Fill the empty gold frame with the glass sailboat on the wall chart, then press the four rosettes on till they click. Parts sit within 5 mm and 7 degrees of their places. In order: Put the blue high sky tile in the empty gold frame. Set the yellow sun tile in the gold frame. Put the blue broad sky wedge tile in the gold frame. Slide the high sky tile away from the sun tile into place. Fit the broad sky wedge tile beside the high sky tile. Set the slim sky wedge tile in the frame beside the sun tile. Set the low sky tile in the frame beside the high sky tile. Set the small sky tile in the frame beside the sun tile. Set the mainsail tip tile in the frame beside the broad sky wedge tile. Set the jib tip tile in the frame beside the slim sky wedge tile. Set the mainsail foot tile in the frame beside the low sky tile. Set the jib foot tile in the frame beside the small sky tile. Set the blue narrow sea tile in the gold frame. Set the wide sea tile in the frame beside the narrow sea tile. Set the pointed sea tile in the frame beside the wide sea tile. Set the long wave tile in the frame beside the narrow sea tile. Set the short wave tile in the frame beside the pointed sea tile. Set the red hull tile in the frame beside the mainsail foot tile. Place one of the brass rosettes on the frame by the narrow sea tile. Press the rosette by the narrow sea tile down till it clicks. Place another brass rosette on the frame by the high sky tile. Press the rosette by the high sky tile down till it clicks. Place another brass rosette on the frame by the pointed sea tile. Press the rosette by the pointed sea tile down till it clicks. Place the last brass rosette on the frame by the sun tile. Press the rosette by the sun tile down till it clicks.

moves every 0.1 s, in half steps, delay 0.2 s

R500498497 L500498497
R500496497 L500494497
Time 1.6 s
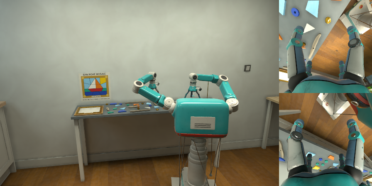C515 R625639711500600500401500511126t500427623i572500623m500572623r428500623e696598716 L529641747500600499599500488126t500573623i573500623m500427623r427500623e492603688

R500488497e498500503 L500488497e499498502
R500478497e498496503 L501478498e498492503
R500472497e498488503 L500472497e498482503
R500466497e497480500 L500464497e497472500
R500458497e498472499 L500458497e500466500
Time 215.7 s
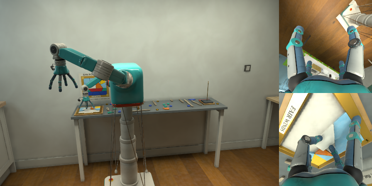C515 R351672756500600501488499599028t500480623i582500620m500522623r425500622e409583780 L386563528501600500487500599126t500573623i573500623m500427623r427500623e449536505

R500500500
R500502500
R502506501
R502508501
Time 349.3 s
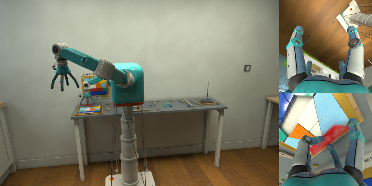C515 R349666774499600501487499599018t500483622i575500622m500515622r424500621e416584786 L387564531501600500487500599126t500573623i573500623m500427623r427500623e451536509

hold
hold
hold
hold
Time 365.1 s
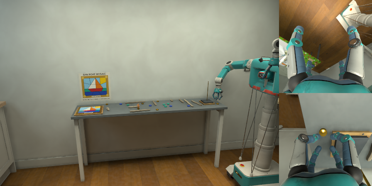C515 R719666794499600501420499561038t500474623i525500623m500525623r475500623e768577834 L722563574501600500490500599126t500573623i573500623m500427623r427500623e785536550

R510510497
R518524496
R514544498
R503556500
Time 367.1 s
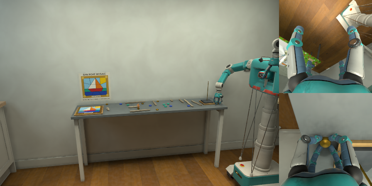C515 R721680793499600501421499561026t500480623i520500623m500519624r480500624e768587832 L722563574501600500490500599126t500573623i573500623m500427623r427500623e785536550

Rt500510495i484500492m500484491r516500491
Rt500511494i484500491m500484491r517500491
R500496500t500510495i484500492r516500492
R500492500
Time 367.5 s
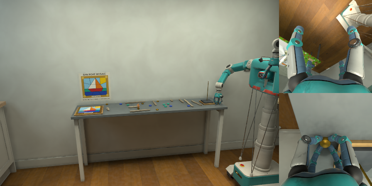C515 R721680793499600501421499561024t500481623i519500623m500518623r482500623e768587832 L722563574501600500490500599126t500573623i573500623m500427623r427500623e785536550

R500486500m500485493
R502478501
R501438498500498500500
R498376496500492500500
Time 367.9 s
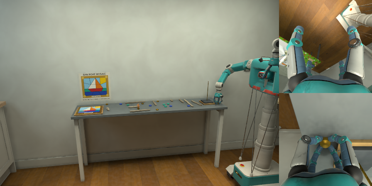C515 R721679793499600501421499561023t500481622i518500622m500517623r482500623e768585833 L722563574501600500490500599126t500573623i573500623m500427623r427500623e785536550

R488364489500478500500
R481410479500454500500
R469460468501432498500
R459486461501416498500
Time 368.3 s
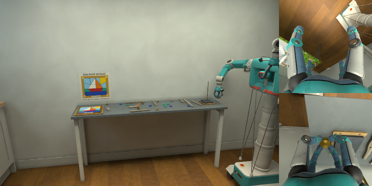C515 R720656791499600501414498551023t500481622i518500622m500517623r482500623e768571835 L722563574501600500490500599126t500573623i573500623m500427623r427500623e785536550

R455496456501408498500
R455498453501402498500
R457498454501404498500e448520473
R455498456500402500500
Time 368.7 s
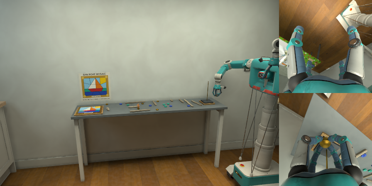C515 R711654783499600501401499490023t500481622i518500622m500517623r482500623e759578830 L722563574501600500490500599126t500573623i573500623m500427623r427500623e785536550

R454498457500404500500
R459498458500410500500
R467496467500426500500
R479496478500450500500
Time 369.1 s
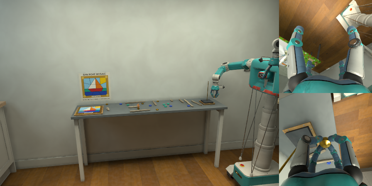C515 R702654774499600501425500433023t500481622i518500622m500517623r482500623e750580825 L722563574501600500490500599126t500573623i573500623m500427623r427500623e785536550

R489498487500472500500
R496498495500488500500
hold
hold
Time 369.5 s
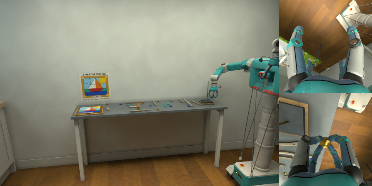C515 R697654769499600501458500409023t500481622i518500622m500517623r482500623e745582821 L722563574501600500490500599126t500573623i573500623m500427623r427500623e785536550

hold
B501500500
B504500500
B508500500
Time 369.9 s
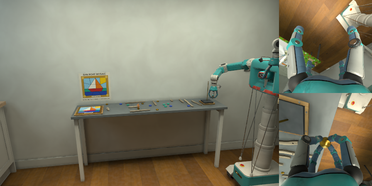C515 R697654769499600501459500409023t500481622i518500622m500517623r482500623e744582821 L722563574501600500490500599126t500573623i573500623m500427623r427500623e784536550

B512500501
B515500501
B518500501
B522500501
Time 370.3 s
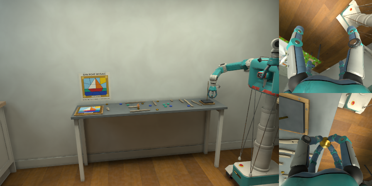C515 R693654768499600501459500409023t500481622i518500622m500517623r482500623e740582820 L718563574501600500490500599126t500573623i573500623m500427623r427500623e780536550

B526500502
B529500502
B532500502
B534500503
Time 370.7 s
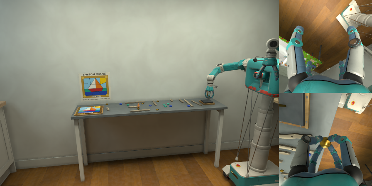C515 R685654768499600501459500409023t500481622i518500622m500517623r482500623e732582819 L710563573501600500490500599126t500573623i573500623m500427623r427500623e772536549

B538500503
B541500503
B545501504
B547501504
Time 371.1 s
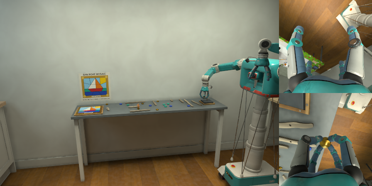C515 R668654766499600501459500409023t500481622i518500622m500517623r482500623e713582817 L693563571501600500489500599126t500573623i573500623m500427623r427500623e753536547

B549501501
B552501500
B555501500
B557501500
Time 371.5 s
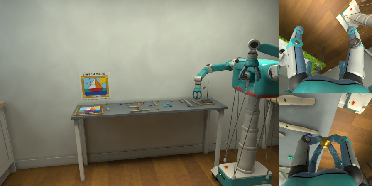C515 R646654762499600501460500408023t500481622i518500622m500517623r482500623e690582814 L674563568501600500488500599126t500573623i573500623m500427623r427500623e733536544

B560501500
B561501500
B564501500
B566501500
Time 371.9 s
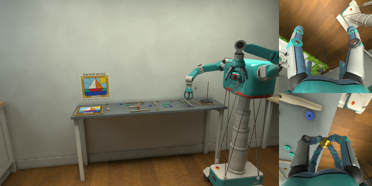C515 R621654759499600501461500408023t500481622i518500622m500517623r482500623e664582811 L650563564501600500488500599126t500573623i573500623m500427623r427500623e709536541

B568501500
B569501499
B571501499
B571501499
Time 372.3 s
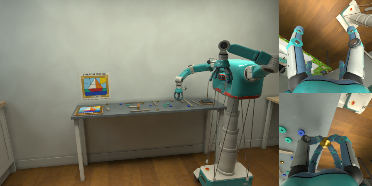C515 R592654754499600500461500408023t500481622i518500622m500517623r482500623e634582807 L622563560501600500487500599126t500573623i573500623m500427623r427500623e681536537

Ri485499493r516499493 B573501500
Ri485499493r516499493 B574501500
Ri485499493r516499493 B575501499
Ri485499493r516499492 B576500498
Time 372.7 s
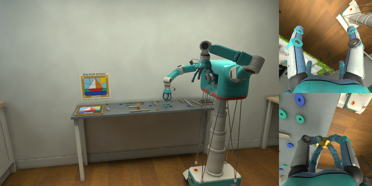C515 R564654750499600500462500408023t500481622i518500622m500517623r482500623e610582804 L595563556501600500487500599126t500573623i573500623m500427623r427500623e658536534

Ri485499493r516499492 B576500498
Ri485499493r516499492 B577500499
Ri485499493r516499492 B577500499
Ri485499493r516499492 B578500499
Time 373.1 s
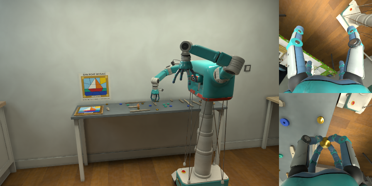C515 R527654744499600501462500407023t500481622i518500622m500517623r482500623e569582797 L560563551501600500486500599126t500573623i573500623m500427623r427500623e619536528

Ri485499493r516499492 B578500499
Ri485499493r516499492 B577500500
Ri485499493r516499492 B577500500
Ri485499493r516499492 B577500499
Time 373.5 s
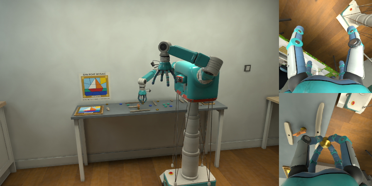C515 R498654740499600500463500407023t500481622i518500622m500517623r482500623e543582793 L531563546501600500485500599126t500573623i573500623m500427623r427500623e595536525

Ri485498493r516498492 B576500499
Ri485498493r516498492 B575500500
Ri485498493r516498492 B574500501
Ri485498493r516498492 B572500500
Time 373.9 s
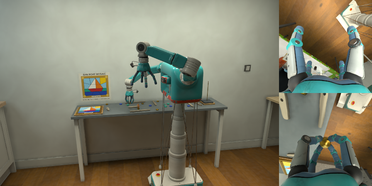C515 R465654734499600500463500407023t500481622i518500622m500517623r482500623e510582788 L499563541501600500485500599126t500573623i573500623m500427623r427500623e563536520

Ri485498493r516498492 B572500500
Ri485498493r516498492 B570500500
Ri485498493r516498492 B569500500
Ri485498493r516498492 B567500500
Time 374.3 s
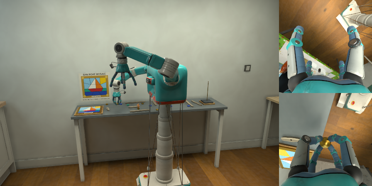C515 R430654728499600500464500407023t500481622i518500622m500517623r482500623e471582782 L465563535501600500484500599126t500573623i573500623m500427623r427500623e525536514

Ri485498493r516498492 B565500501
Ri485498493r516498492 B564500501
Ri485498493r516498492 B561500500
Ri485498493r516498492 B559500500
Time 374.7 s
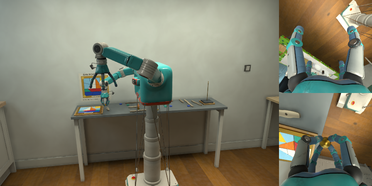C515 R404654724499600500464500407023t500481622i518500622m500517623r482500623e449582778 L441563531501600500484500599126t500573623i573500623m500427623r427500623e504536510

Ri485498493r516498492 B557500501
Ri485498493r516498492 B554500501
Ri485498493r516498492 B551500500
Ri485498493r516498492 B549500500
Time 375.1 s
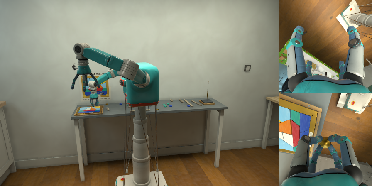C515 R379654719499600500465500406023t500481622i518500622m500517623r482500623e423582774 L416564526501600500483500599126t500573623i573500623m500427623r427500623e480536506

Ri485498493r516498492 B546500500
Ri485498493r516498492 B543500501
Ri485498493r516498492 B540500501
Ri485498493r516498492 B537500501
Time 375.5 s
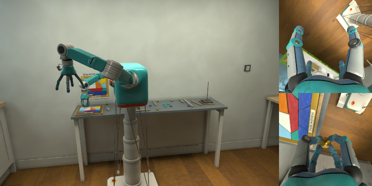C515 R355654715499600501465500406023t500481622i518500622m500517623r482500623e397582769 L393563522501600500483500599126t500573623i573500623m500427623r427500623e455536502

Ri485498493r516498492 B535500500
Ri485498493r516498492 B531500500
Ri485498493r516498492 B527500500
Ri485498493r516498492 B524500500
